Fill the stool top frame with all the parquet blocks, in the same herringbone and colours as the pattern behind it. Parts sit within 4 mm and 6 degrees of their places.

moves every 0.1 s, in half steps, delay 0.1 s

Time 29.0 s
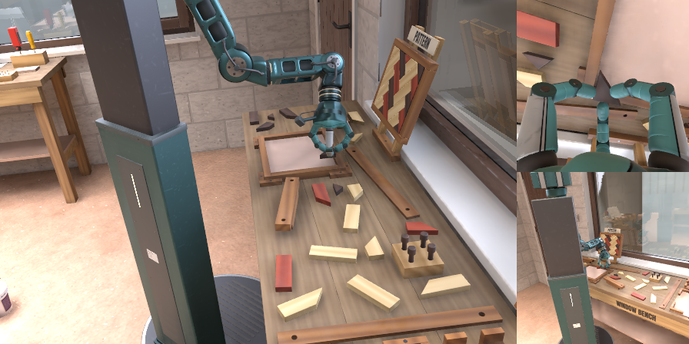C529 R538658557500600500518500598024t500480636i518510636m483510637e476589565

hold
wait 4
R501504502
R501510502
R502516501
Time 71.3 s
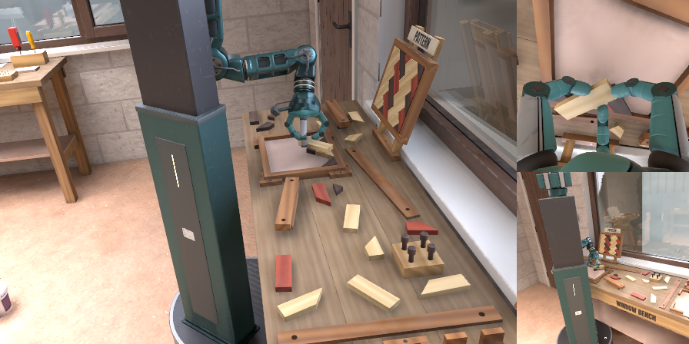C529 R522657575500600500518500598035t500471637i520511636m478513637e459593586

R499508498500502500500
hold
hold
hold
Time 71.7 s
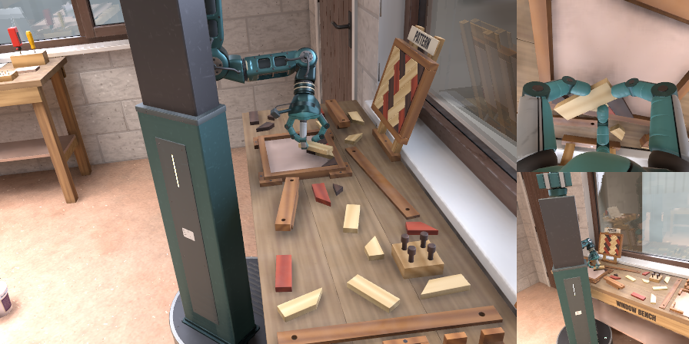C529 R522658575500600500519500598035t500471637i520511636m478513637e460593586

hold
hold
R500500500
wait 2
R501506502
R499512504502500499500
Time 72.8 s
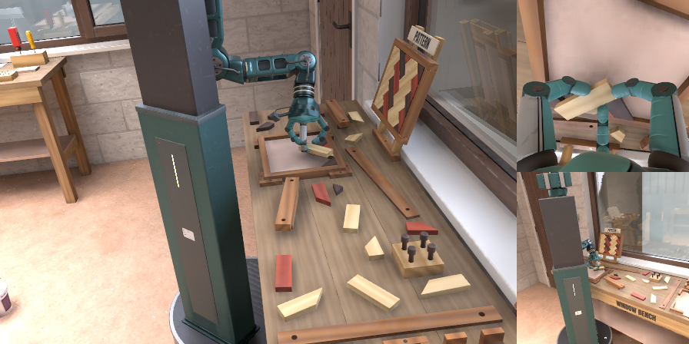C529 R522661576502600501519499598035t500471637i520511636m478513637e459593586

R500514500
R500518500
R502516499
R504510501
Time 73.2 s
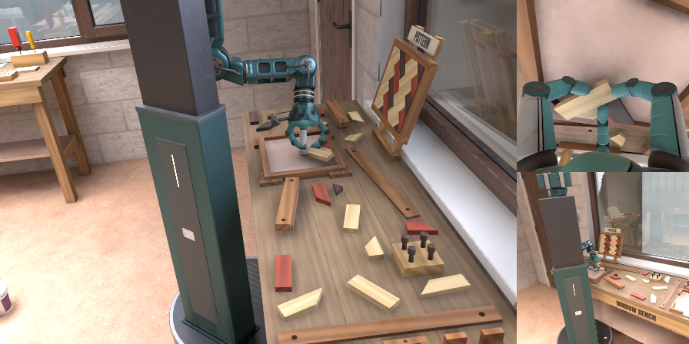C529 R522664576502600502519498598035t500471637i520511636m478513637e460593586

R506504500
hold
R504500499
Rt500503498i499500500m503498498
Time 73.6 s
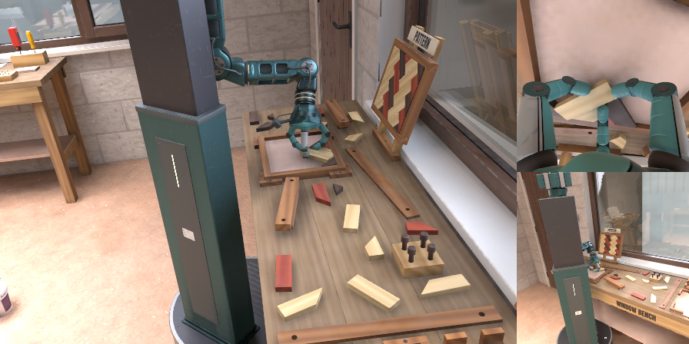C529 R522666576502600502519498598035t500471637i520511636m478513637e461593586

Rt500501500m501499500
Rt500499500i501500500m499500500
Rt500498500i501501500m499501500
Rt500498500i502501500m498501500
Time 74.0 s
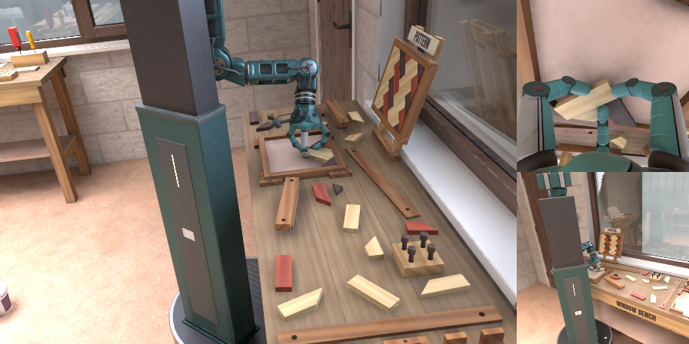C529 R523666576502600502519498598035t500471637i520512636m478513637e461593586

Rt500497500i503501500m497502500
R498500501t500495501i507504500m494503500
Rt500498500
Ri505503501m497502500
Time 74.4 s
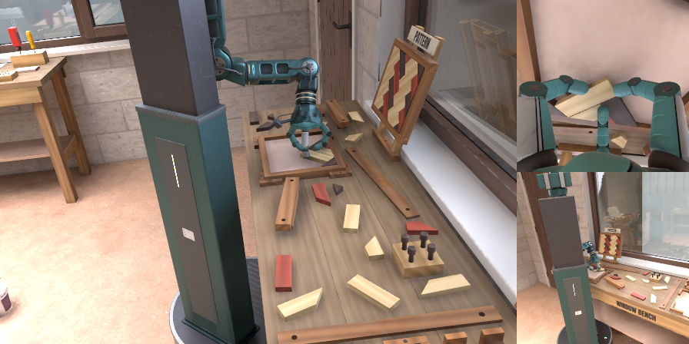C529 R523666576502600502519498598043t500467637i523513636m475515637e461593586

hold
hold
hold
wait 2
R501486502500502500500
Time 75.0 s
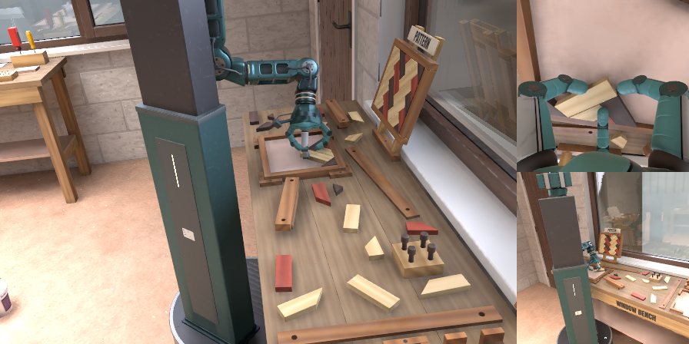C529 R523666576502600502519498598049t500467637i528516637m472516637e461593586

R502472508500506500500
R506456521500516500500
R515448537501526498500t500499503i503502504m497501504
R533448559506532486500t500495508i508504511m495503509
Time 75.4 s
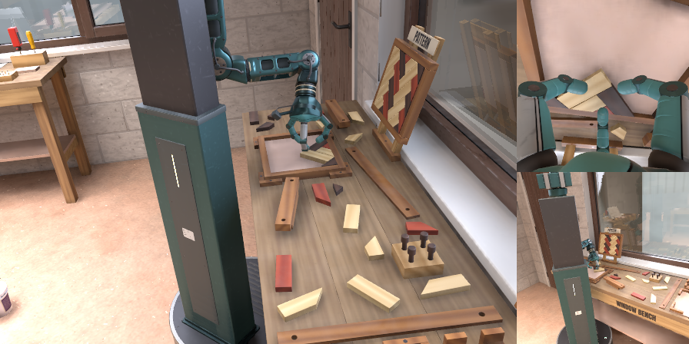C529 R524659579502600502527498596049t500467637i528516637m472516637e462593586

R550456575511534472500t500489515i509505513m489506515
R559464583519536464500t500490512m491505511
R560468587527540461500i505503505
R554472589534548466500
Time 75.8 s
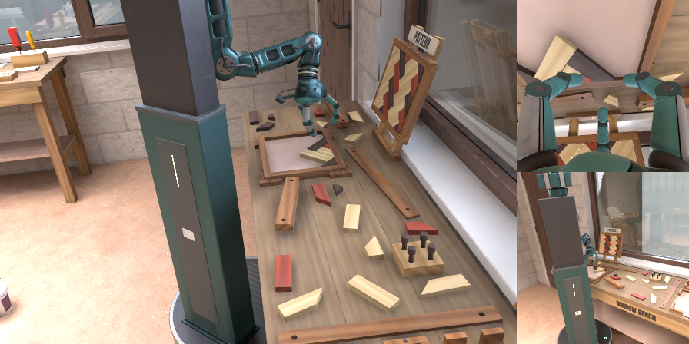C529 R534650595524597508548481586072t500456652i538522651m461523652e466593586

R549474588540556472500
R544476583543560484500
R539478579543562492500t500498500
R529482575540564503500
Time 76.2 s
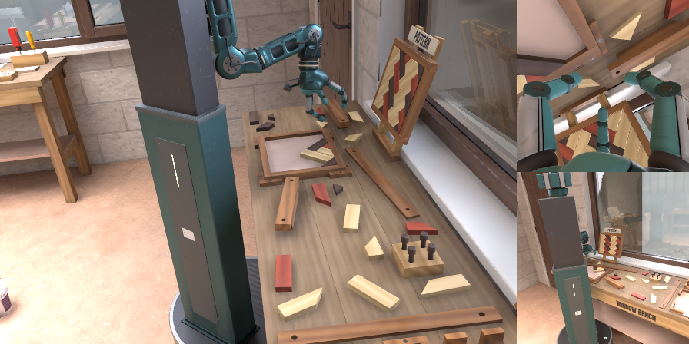C529 R545644613545587519571452552075t500455652i540523652m460523652e469593587

R524482572541564512500t500499500
R517484570537564521500
R513486569533564528500
R507486571527562536500
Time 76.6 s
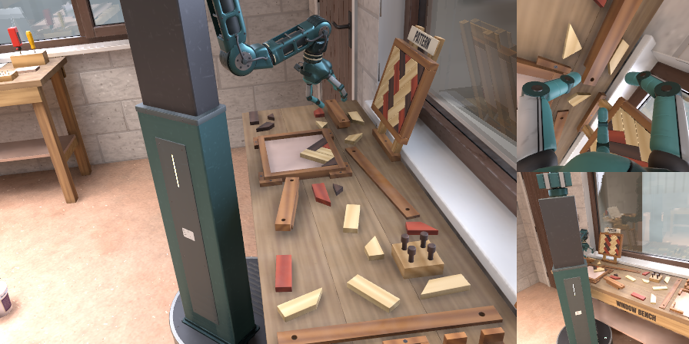C529 R549641628546587520588453501076t500454652i540523652m460523652e477592590

R503486572520560542500
R498486573510556549500
R492484575500554552500
R490482575489552551500
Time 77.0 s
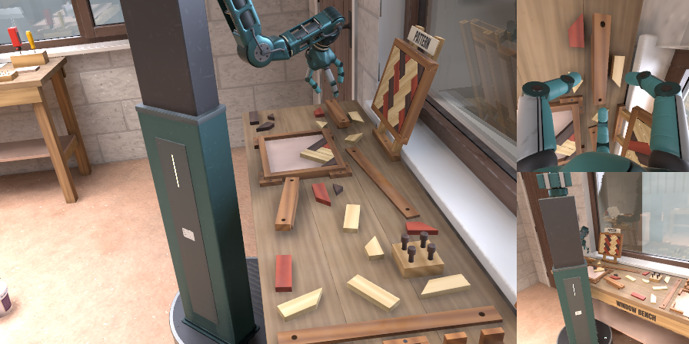C529 R548638644524596514590483459076t500454652i540523652m460523652e490590597

R494482574483552544500
R501486572487550528500
R510490564493546512500
R512494549499538502500
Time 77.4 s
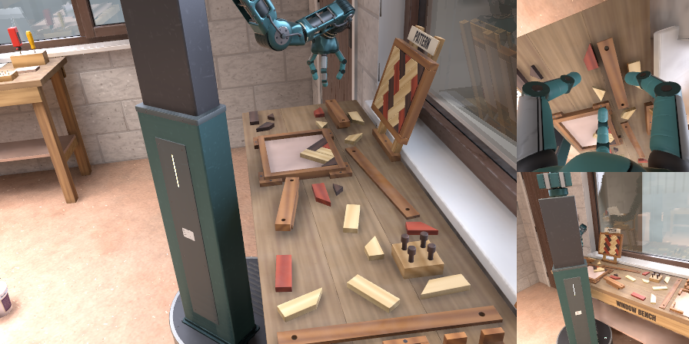C529 R547635659500600500571500429076t500454652i540523652m460523652e504582609

R511496532502528499500
R504498515502514499500
hold
hold
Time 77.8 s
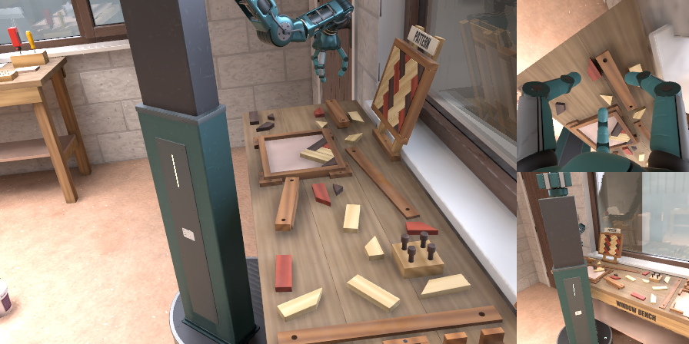C529 R549634665500600500558500418076t500454652i540523652m460523652e505580613

hold
R502502499
R500510500e500510500
R500524500e500526500
R500542500e498540501
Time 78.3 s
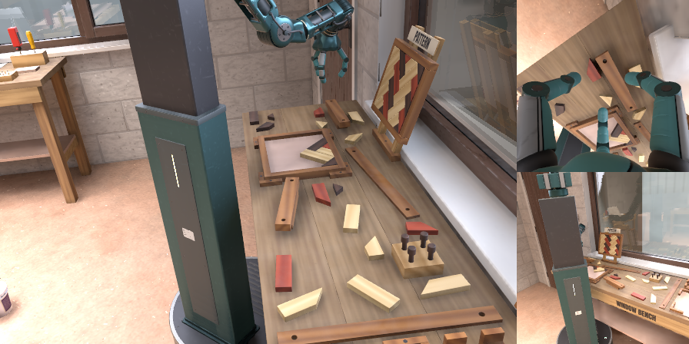C529 R549636665500600500558500419076t500454652i540523652m460523652e505581613

R500552500e500544500
R500552500e500544500
R500548500e500544500
R500544500e500544500
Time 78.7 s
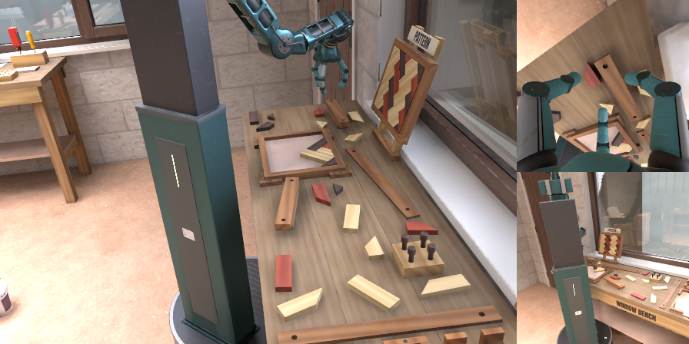C529 R549646665500600500558500419076t500454652i540523652m460523652e505589612

R500540500e500544500
R500526500e500542500
R500512500
hold
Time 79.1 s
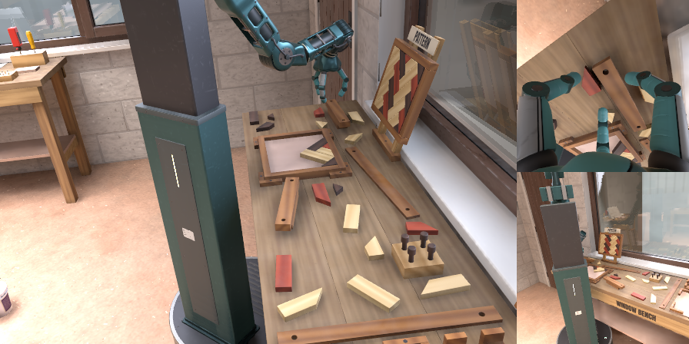C529 R549653665500600500558500419076t500454652i540523652m460523652e505598612

hold
hold
R500500500
R500502500
R500508500
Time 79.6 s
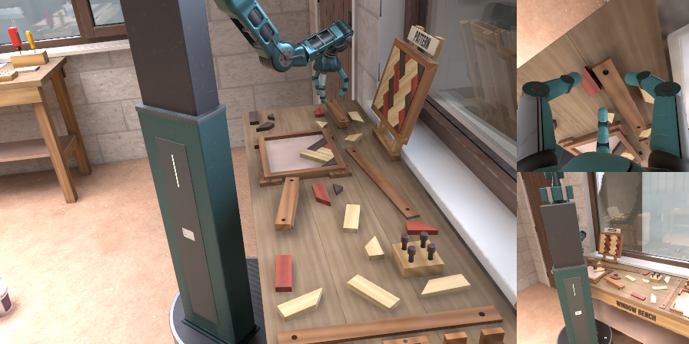C529 R549653665500600500558500419076t500454652i540523652m460523652e505599613

R500512500
R500514500500502500500
R500510500
R499508498
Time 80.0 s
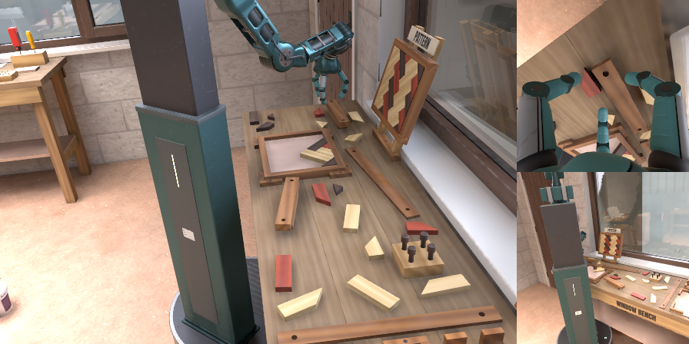C529 R549655665500600500558500418076t500454652i540523652m460523652e505599612

R500504500
R500502500
hold
hold
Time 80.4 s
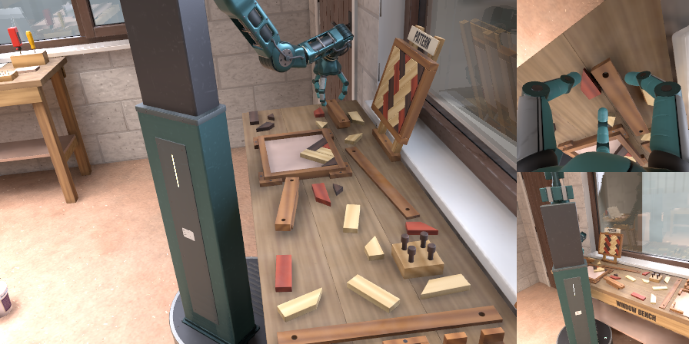C529 R549656665500600500557500418076t500454652i540523652m460523652e505599612

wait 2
R499508498507500496500
R499516496514498492500
R497526497516498491500
R498528499515500494500
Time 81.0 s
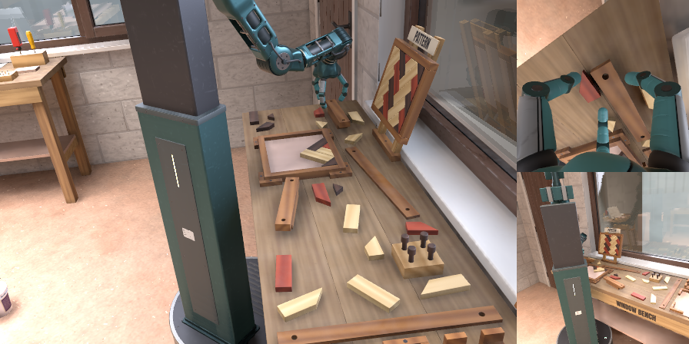C529 R549659665503600507558503419076t500454652i540523652m460523652e503601610

R499528498510500497500
R499524498
R500514500
R500508500
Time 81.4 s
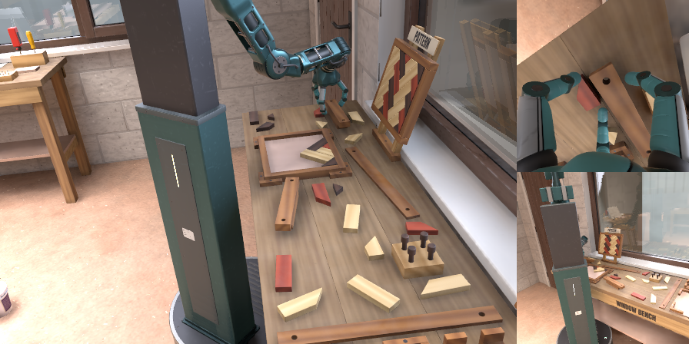C529 R549664664505599512558507419076t500454652i540523652m460523652e501603607

R499502504
R500500506
R499500511
R499500513
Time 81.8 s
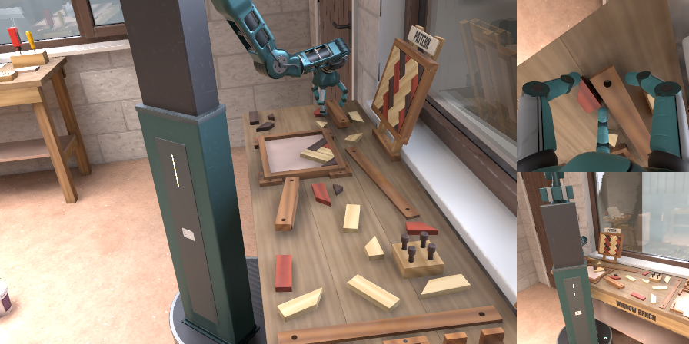C529 R549664665505599512558507419076t500454652i540523652m460523652e501603608

R499500517
R497500519
R497500519
R497500519
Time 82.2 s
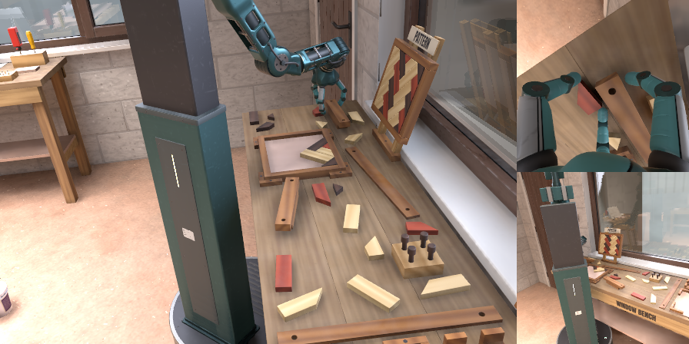C529 R548665669505599512558507419076t500454652i540523652m460523652e502602610

R499500519
R499500517
R499500511
R500500508
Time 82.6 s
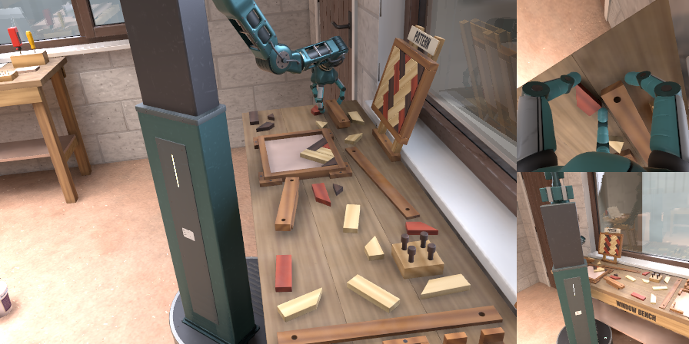C529 R548665673505599512558507419076t500454652i540523652m460523652e502601612

hold
R501498502
R499492498
R499482496
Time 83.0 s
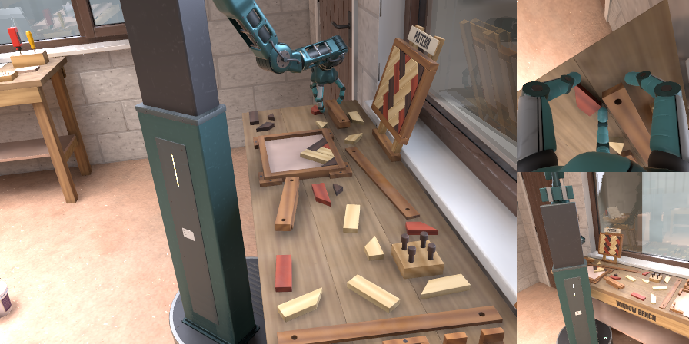C529 R548664673505599512558507419076t500454652i540523652m460523652e503600613

R499468496499498498500
R497452497499490498500t500503499i498499500m502499500
R488440495495472497500t500508492i493496492m507496492
R481436491493454496500t500511487i490494487m510494487
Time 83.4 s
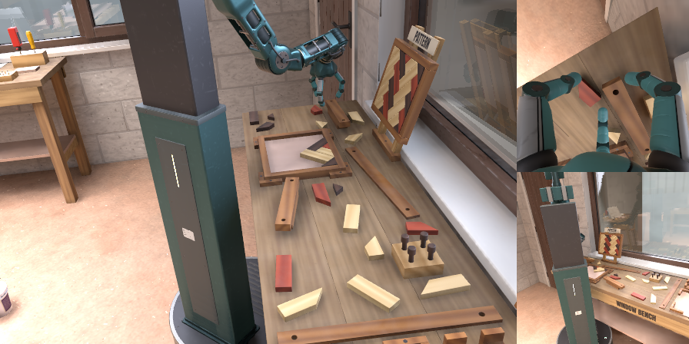C529 R547656672506599512563506422074t500455652i539523652m461523652e502601612

R475456491489438491500t500512486i489494486m511494486
R473484491490428488500t500508495i497499499m502499499
R473524493490430488500t500506500i492495499m508496499
R477550492490440493500t500496503i498499497m502499497
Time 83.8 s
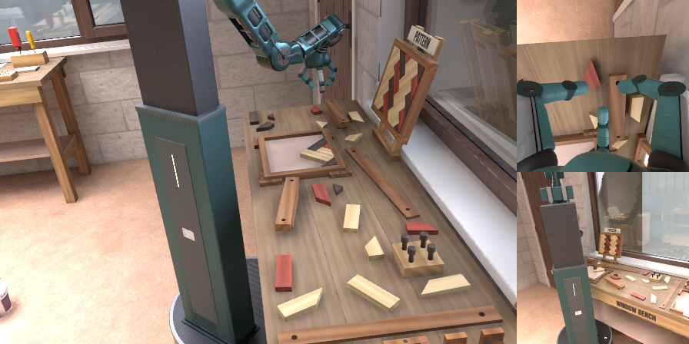C529 R542650670509599509590496457049t500469639i529517641m471517641e503599615

R480556489487456499500t500497498i499499495m501499495
R486548485487472506500t500500496i501501497m499501497
R491534490491486507500
R495520495497494505500
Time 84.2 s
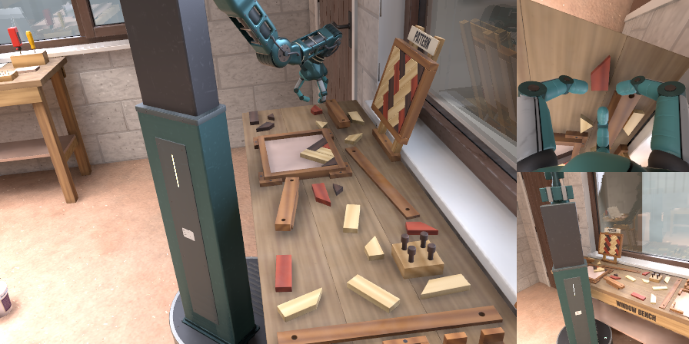C529 R538661668507600503599494485045t500468638i526515637m474515637e503598619

hold
hold
hold
hold
hold
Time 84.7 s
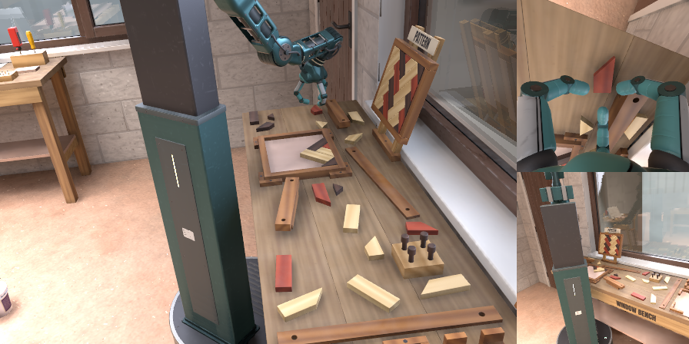C529 R538662668505600503599495487044t500469637i526515637m474515637e504597619

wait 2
R502508499497504503500
R502518499495506505500
R502526501496508507500
R502528501498508507500
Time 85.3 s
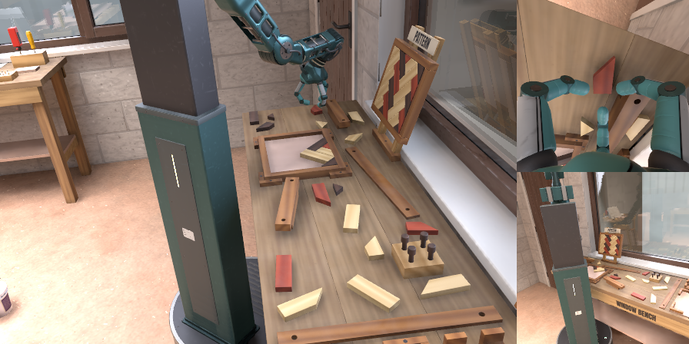C529 R538664667503600501599497484044t500469637i526515637m474515637e505596620

R502526499
R500520500
R500514500
R500508500i497498500m503498500
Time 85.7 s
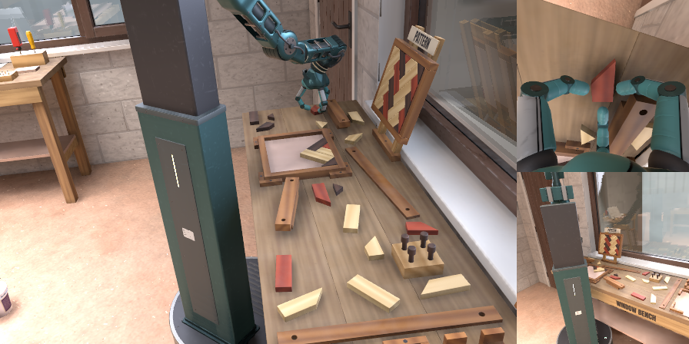C529 R538669667500600500598500481044t500469637i526515637m474515637e508593622

Rt500503500i495497500m505497500
hold
Rt500505500i495497500m505497500
Rt500500499i499500500m505497500
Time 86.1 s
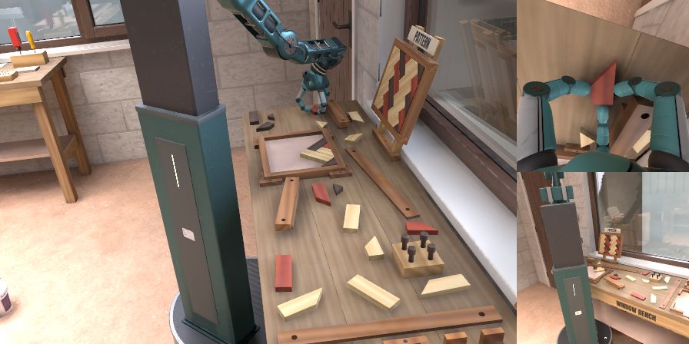C529 R539670667500600500598500481037t500471637i523513637m477513637e508593622

Rt500500499i499500499m505497499
Rm502499499
Rt500503499i496497497m502499498
Rt500504499
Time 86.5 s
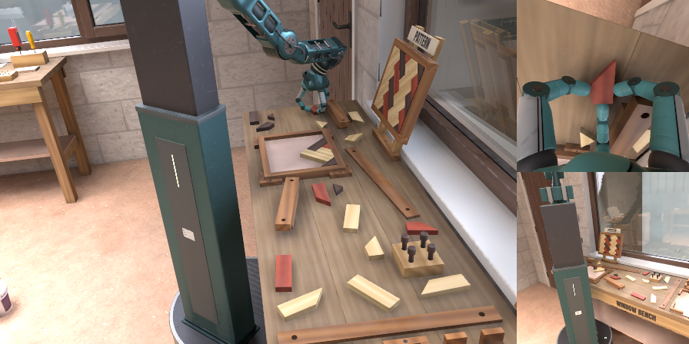C529 R539670667500600500598500481034t500471636i522513637m482510637e508593622

R498490499i495497498
R496480495
R495468489502498499500m502499499
R496458485505498495500
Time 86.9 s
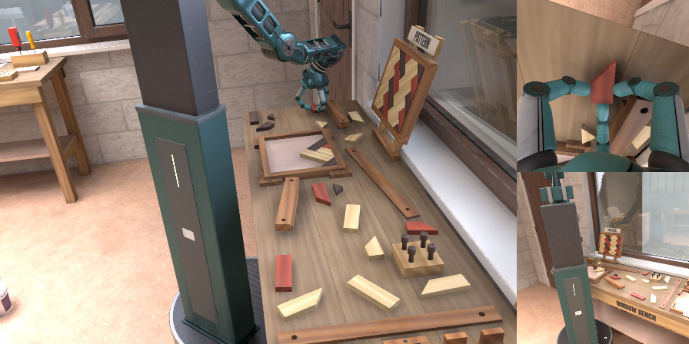C529 R538667667500600500598500481033t500471637i522513637m482510635e507594621

R504450486516504483500
R514446490527508472500
R520438482533504464500
R523430471536498457500
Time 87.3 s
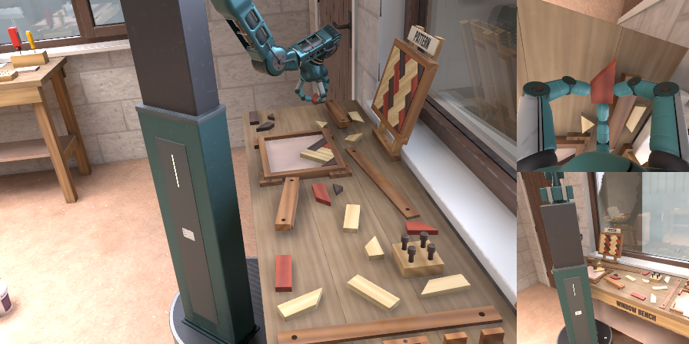C529 R540657665515598514597488478033t500471637i522513637m483510635e499602613

R526426451531486448500
R530428436522472438500
R530440429506462432500
R528452428489458432500
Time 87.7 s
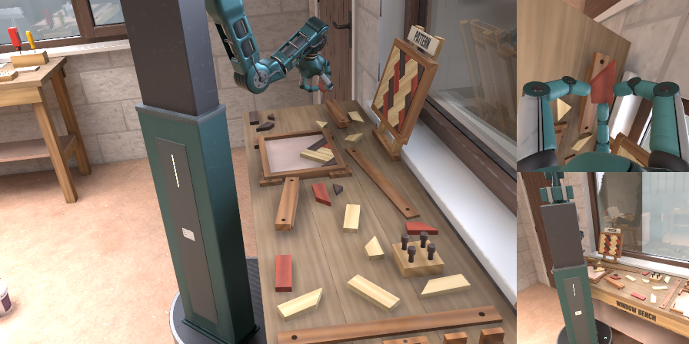C529 R546641654546581536589456486033t500471637i522513637m483510635e485609598

R522464430472456437500
R515472434462456444500
R508478438454454453500
R502482441447452459500
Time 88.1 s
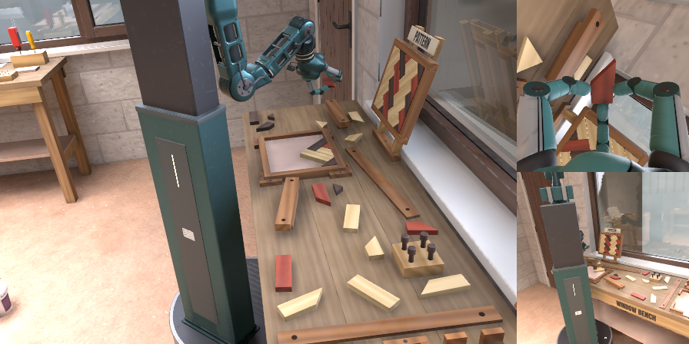C529 R551633640565564541561424523033t500471637i522513637m483510635e474612590

R499486446443452466500
R500490448439452474500
R501494444434456481500
R503496435430460488500
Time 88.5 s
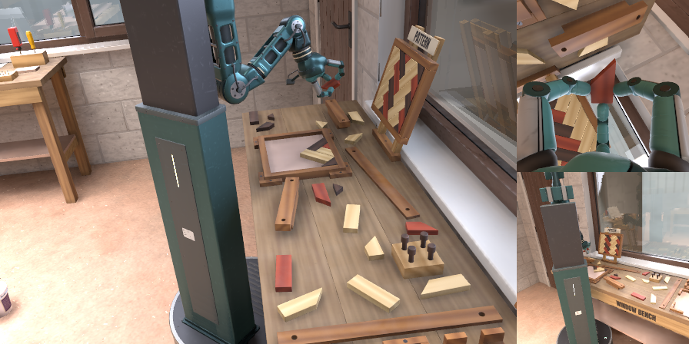C529 R551631628565566537528433569033t500471637i522513637m483510635e469612587

R507498419427464500500
R509500406428468510500
R501506394434476523500
R492512388442482531500
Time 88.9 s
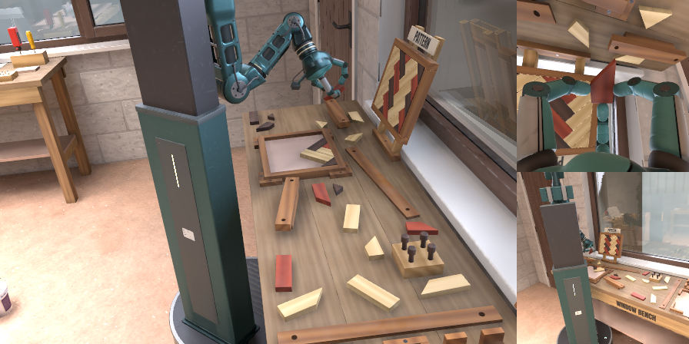C529 R551631610557581516506476597033t500471637i522513637m483510635e470612588

R475518389457488539500
R464526392471492544500
R451532398484494548500
R442538404495494549500
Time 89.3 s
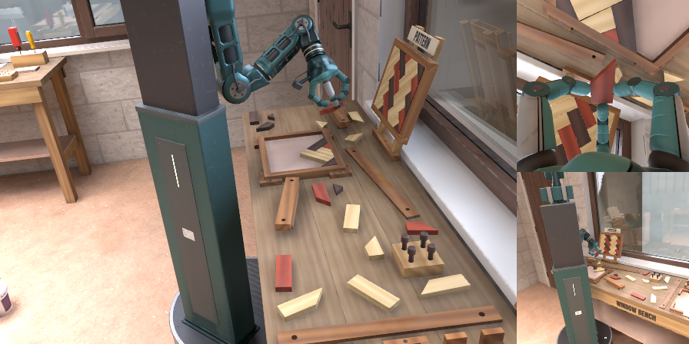C529 R545635587531595496499504600033t500471637i522513637m483510635e472612588

R437546410502486545500
R438550413506478538500
R453554422505468524500
R467558432500462508500
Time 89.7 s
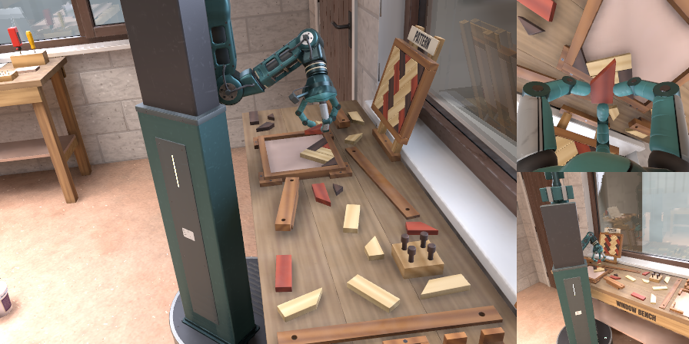C529 R532645568502600500486500599033t500471637i522513637m483510635e468612587

R481558453498470501500
R489552474498482499500
R497536490499490498500
R499522498499496498500
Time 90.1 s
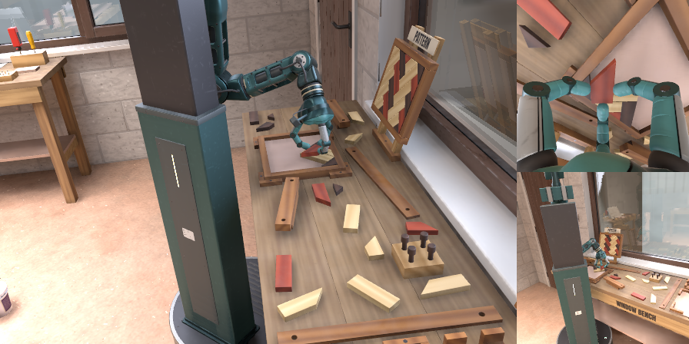C529 R528656559500600500468500595033t500471637i522513637m483510635e459611588

hold
hold
hold
hold
hold
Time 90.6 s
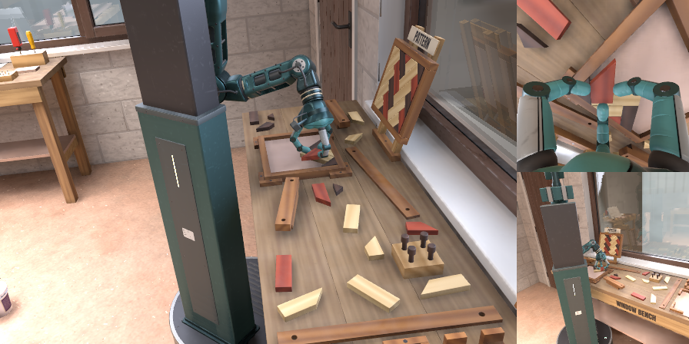C529 R528658559500600500467500594033t500471637i522513637m483510635e458611589

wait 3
R502506499502500499500i496497498m502498498
R502512501503500497500
R502516501503500497500
R501518502503500497500
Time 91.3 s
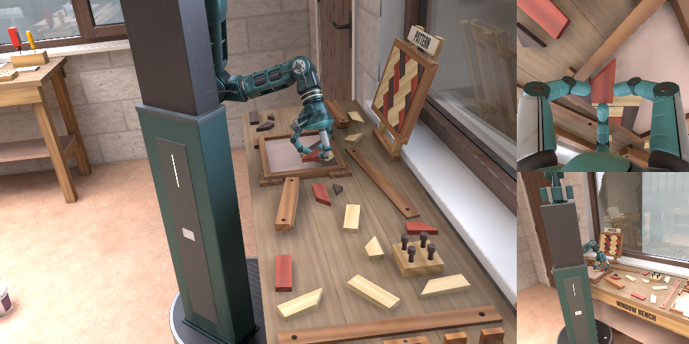C529 R528659559501600501467499594032t500472637i522513637m483510635e458611589

R501516502i496496498m500499500
R501514502
R500516500
R500516500
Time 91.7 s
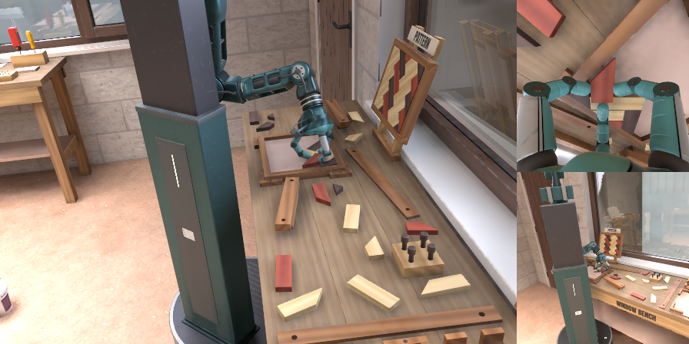C529 R528663560502600502467498594032t500472637i522513638m484509634e457611589

R504514499i496497498m500500501
R508508498i496497498
R510504497i496497498
R510502497
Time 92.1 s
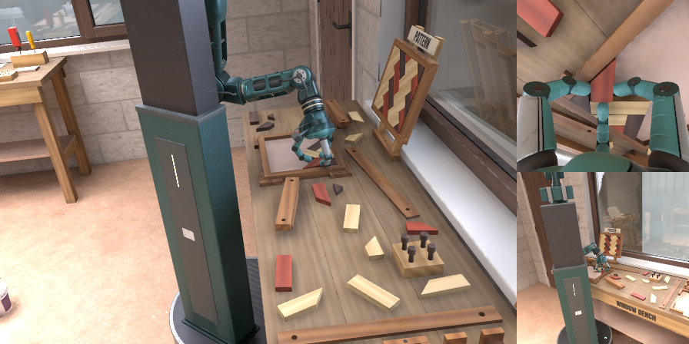C529 R529665559502600502467499594032t500472637i522513638m484509635e457611589

hold
Rt500502499i497497498
Rt500501500i499499499
Rt500499500i501500500
Rt500498500i501501500m499501500
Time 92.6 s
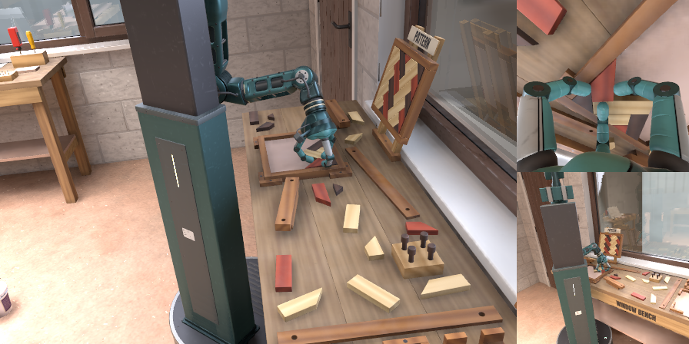C529 R530666559503600502467499594032t500472637i523513638m484509635e459611589

R500500500t500497500i502501500m498501500
R500500500502500499500t500497500i503501500m497502500
Rt500495501i505503499m493504500
Rt500494503m490506501
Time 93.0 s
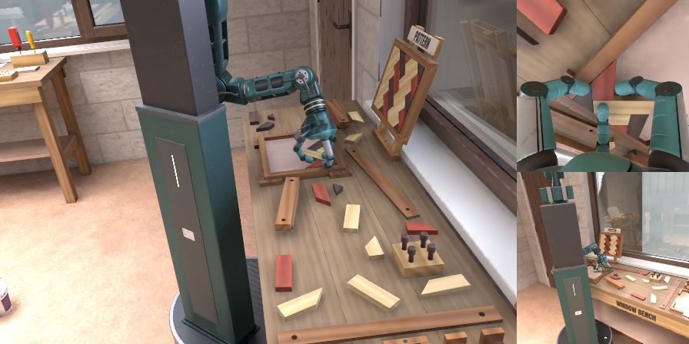C529 R530666559503600503467498594037t500469637i525515638m482511635e459611589

Rm492505502
Rt500498502
Rt500500501
Rt500501500m499501500
Rt500501499
hold
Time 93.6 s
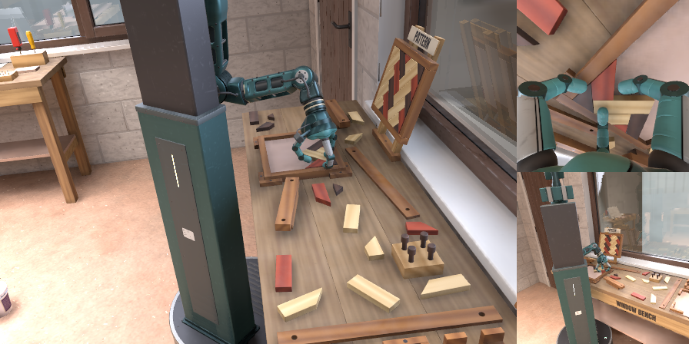C529 R530665559503600503467498594050t500466638i529517637m472516637e459611589

hold
hold
R501486504
R503470510
R510454522498496501500t500501499
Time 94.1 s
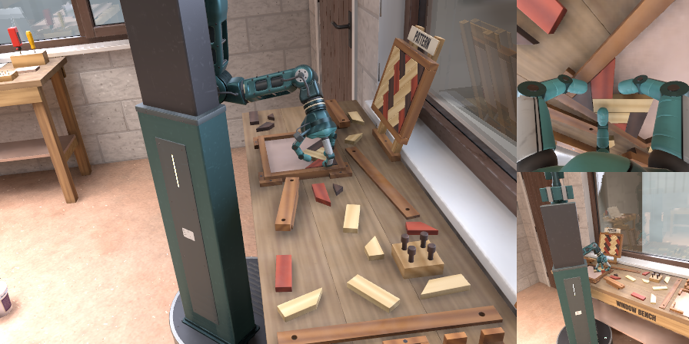C529 R530664560503600503467498594050t500466638i529517637m472516637e459611589

R516446541498494501500t500499502i502501504m497502504
R524446570500490500500t500495508i504503509m495503509
R524452595500488500500t500489514i511506514m489507514
R521462612501486502500i509505511m491505511
